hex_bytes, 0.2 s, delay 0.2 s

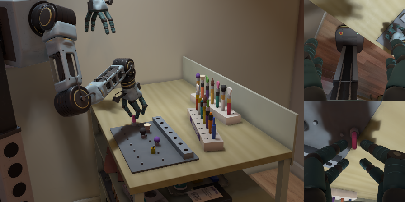R -90 551 1349, 17 97 17, -72 0 70, 19, tips 19 -18 131, 19 17 131, -19 17 131, -19 -18 131. L -239 220 1525, 0 100 0, 78 0 -62, 112, tips 19 66 131, 19 -66 131, -19 -66 131, -19 66 131. Base. Camera 610, -2 35 94, 100 5 0

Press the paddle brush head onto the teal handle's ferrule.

800800800800800800E5E8008338008007C28038007BC7FF80083C7FE800800800800800800000800800800800800800800800800800800800800800800
